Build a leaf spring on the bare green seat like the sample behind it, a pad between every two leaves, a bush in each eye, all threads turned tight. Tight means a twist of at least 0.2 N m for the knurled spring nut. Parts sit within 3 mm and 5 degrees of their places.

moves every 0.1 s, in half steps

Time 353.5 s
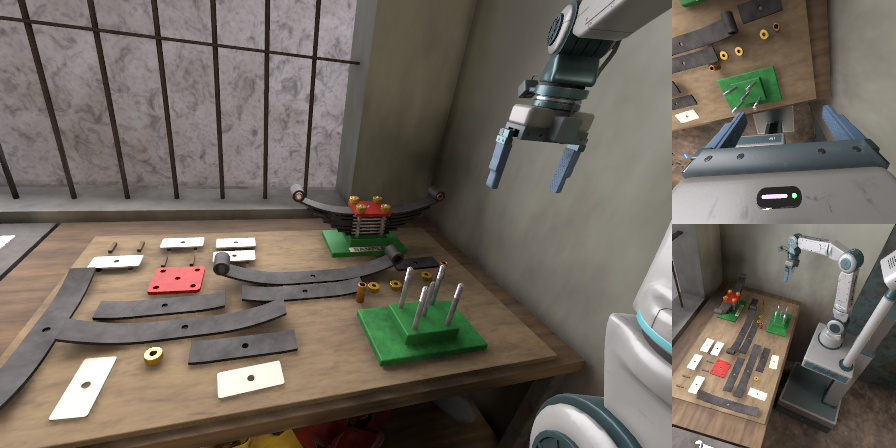C527 R585540379500600500599500511110e561467295

hold
B503500506
B511500521
B520501539
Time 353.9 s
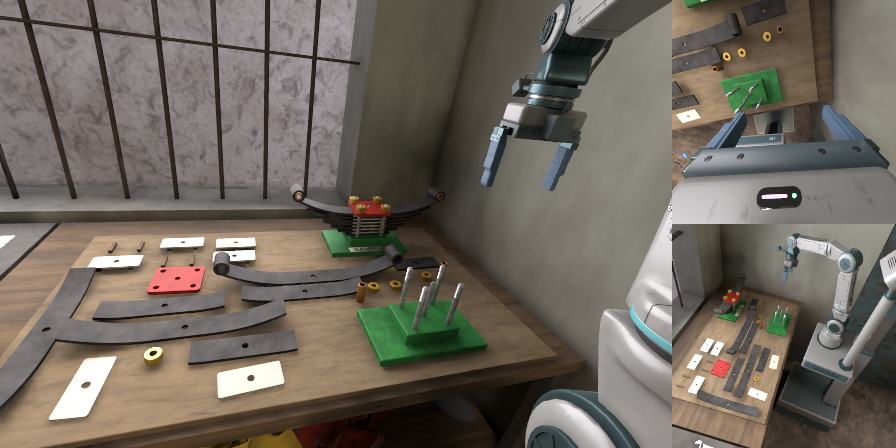C527 R582540382500600500599500514110e561467297

R496502504 B525501549
B523501543
B514500524
R504498498
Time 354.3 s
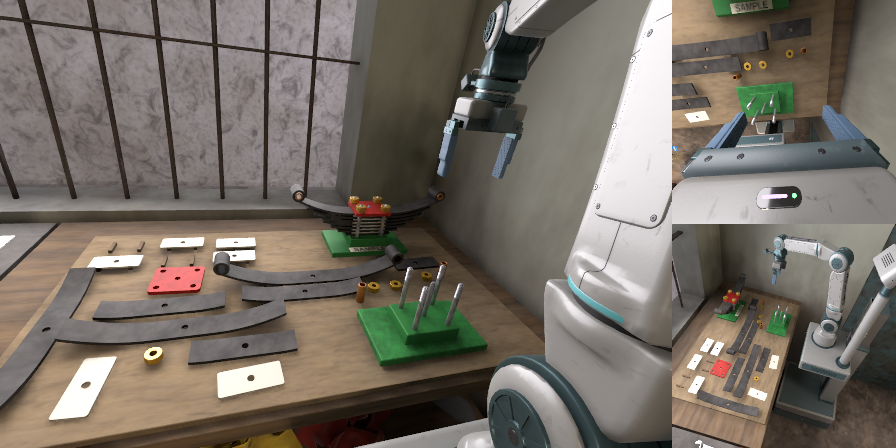C527 R567540392501600500597500525110e555467305

hold
hold
hold
hold
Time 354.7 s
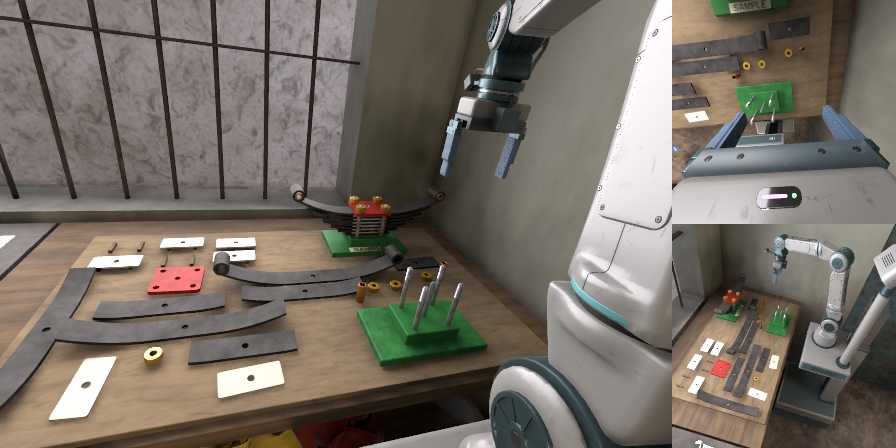C527 R568540391500600500597500524110e555467305

hold
R500500504500496500500
R499506510500490500500
R499524518500478500500
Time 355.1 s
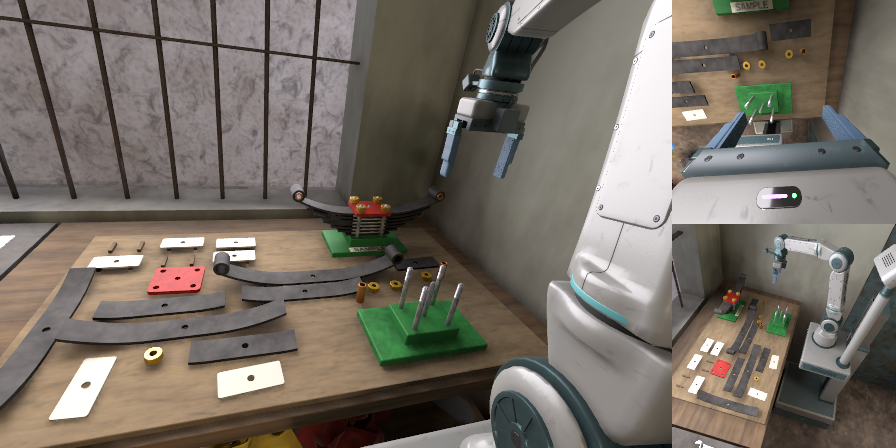C527 R568541392500600500596500529110e555467306

R498542524500470500500
R498554530500464500500
R499556532500462500460
R499558532500462500460
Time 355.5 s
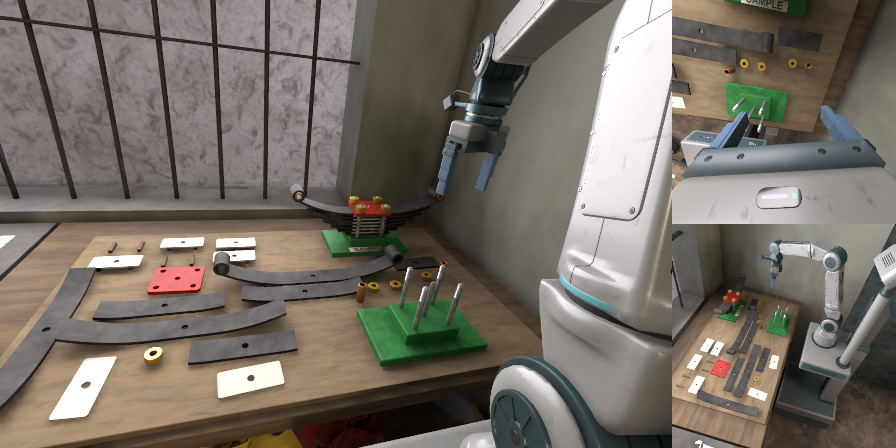C527 R568552398500600499585500552089e555469313

R497558532500462500460
R497558532502462500483
R497556532502462500500
R499556532500462500500
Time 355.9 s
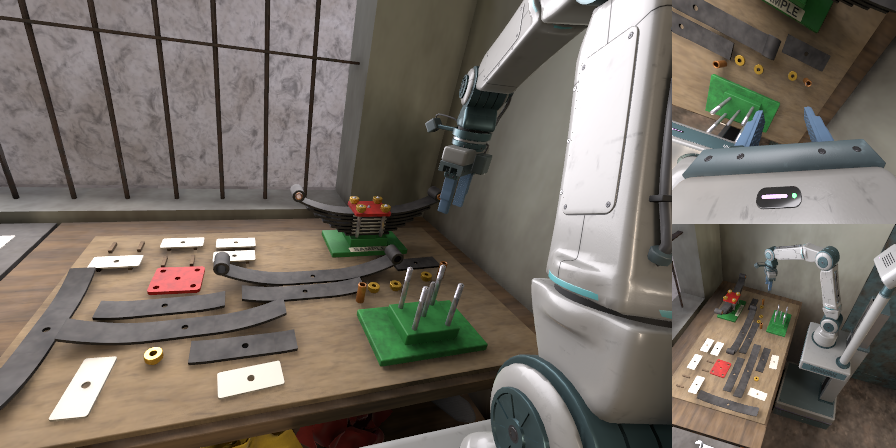C527 R567563405500600500568500573057e555472322

R499558532500462500500
R499558532500462500500
R497558532502462500500
R497558532502462500500
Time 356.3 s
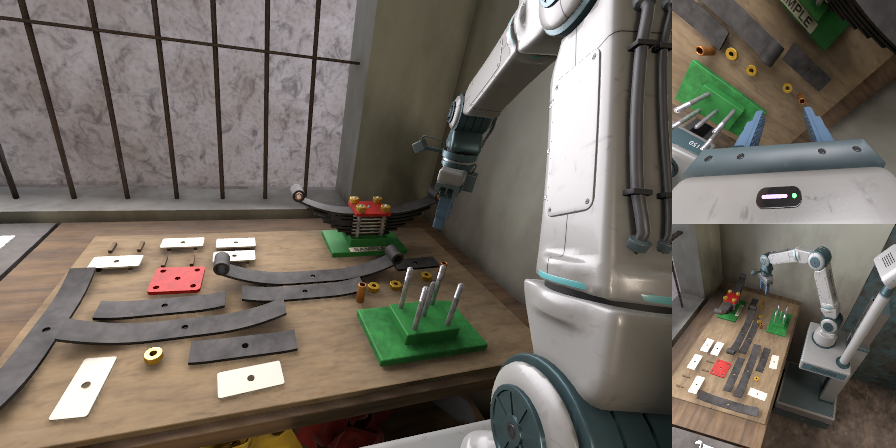C527 R567575411500600500546500589057e556477332

R497558532500462500500
R497556532500462500500
R499556532500462500500
R499558532502462500500
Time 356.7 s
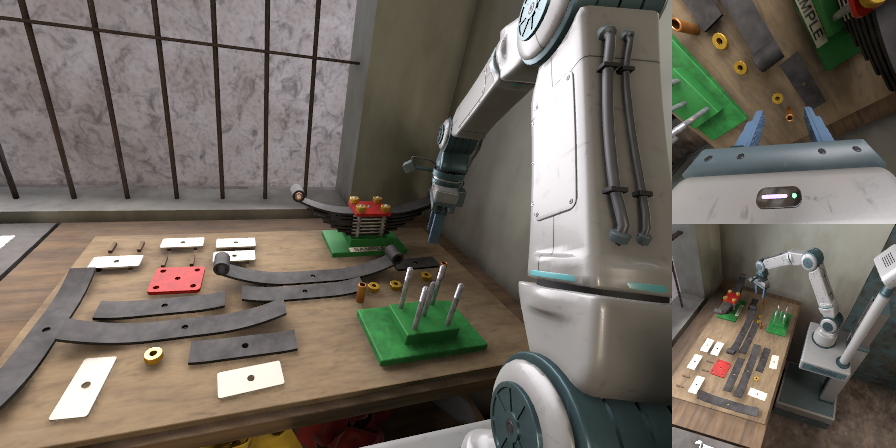C527 R567587418500600499520501598057e558483341

R497558532502462500500
R497558532500462500500
R497556532500462500500
R499554532500464500500
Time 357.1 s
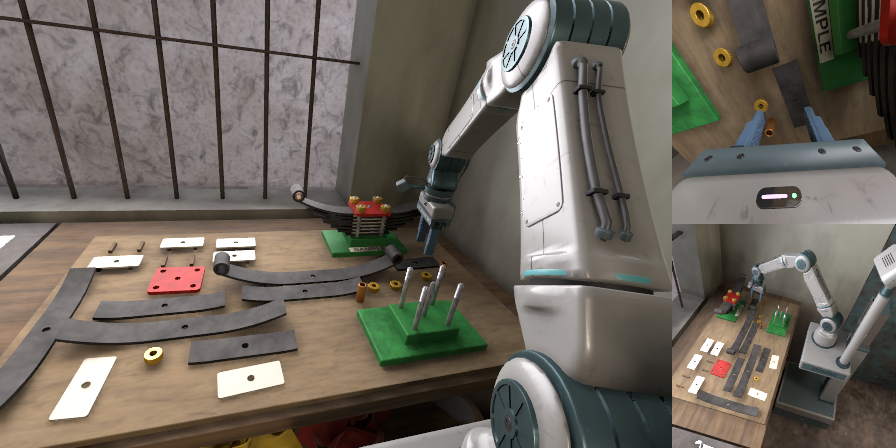C527 R567599425500600500493500600057e561490351

R500550528502468500500
R498542522502472500500
R499534518502478500500
R499524514500484500500
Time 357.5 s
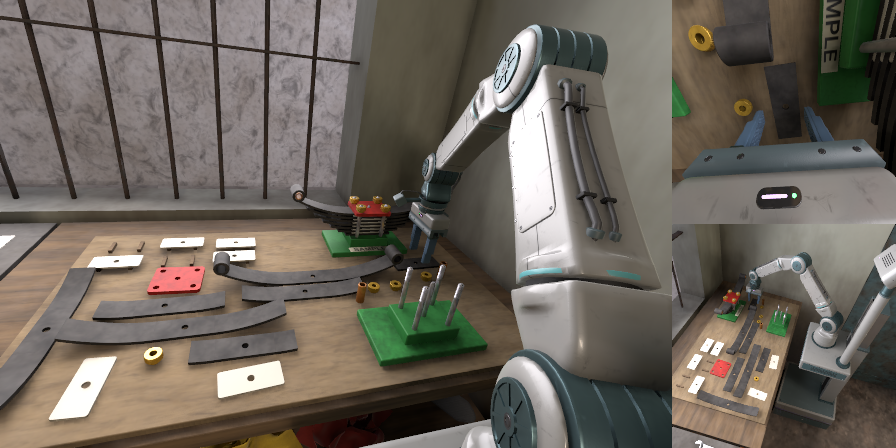C527 R567607429500600500475500597057e563496357

R499516510500490500500
hold
R500500500500498500500
hold
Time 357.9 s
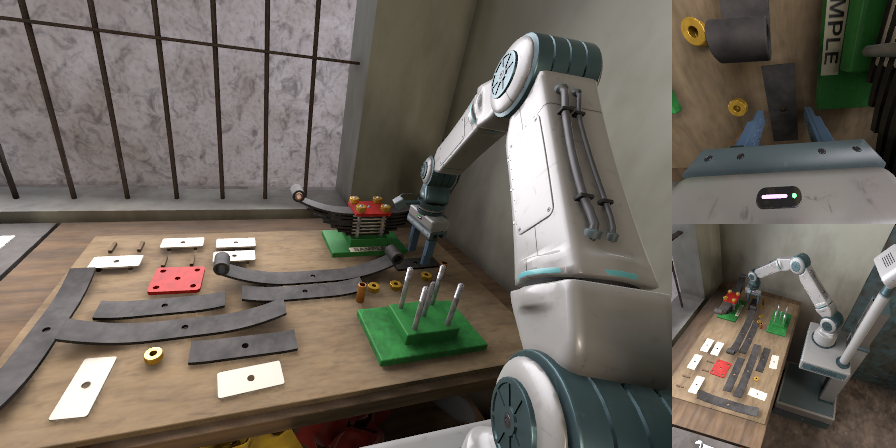C527 R567609430500600500471500596057e563498358

R500500500
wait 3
R498508498
R498518496
R498522496
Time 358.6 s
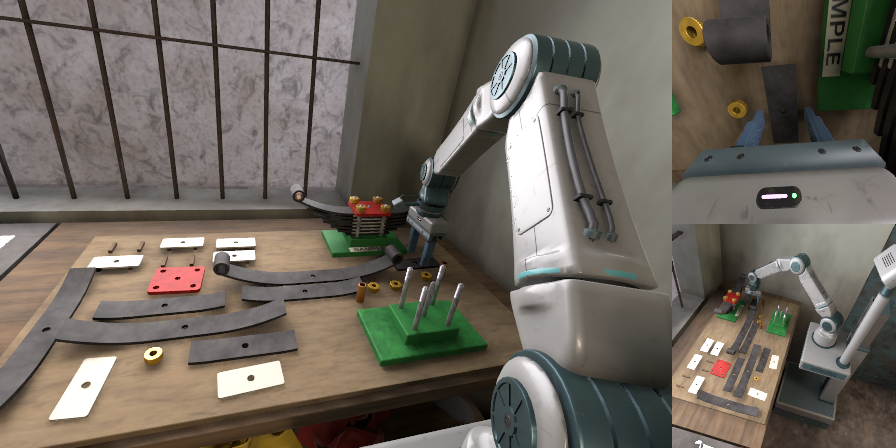C527 R566610430500600500471500596057e563499359

R498520498
R498516498
R500512498
R500506500
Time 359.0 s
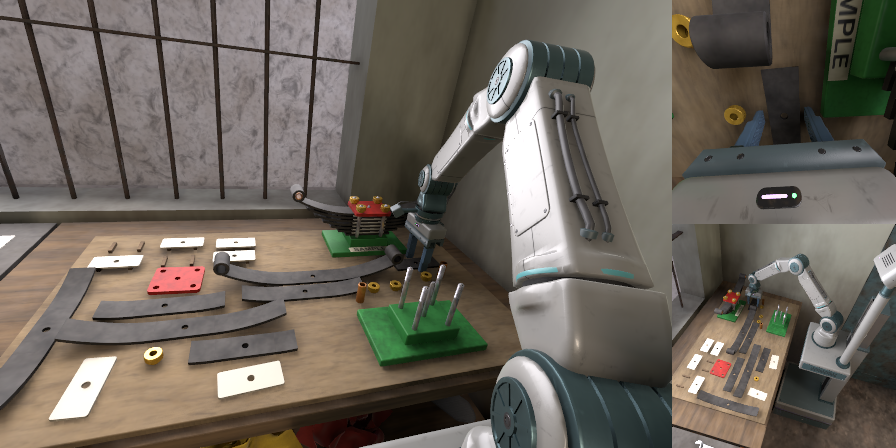C527 R566614429500600500471500596057e563500360

hold
R500500502500500500476
hold
hold
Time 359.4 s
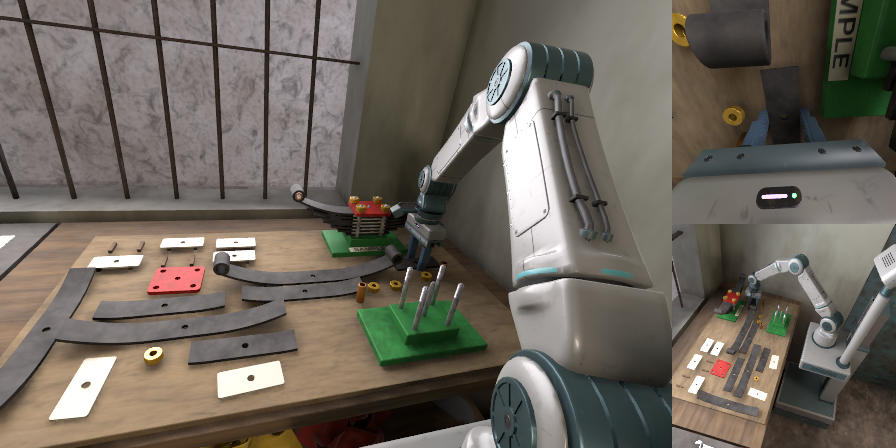C527 R566614429500600500471500596044e563501360

hold
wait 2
R500480500
R500458498
R500426498
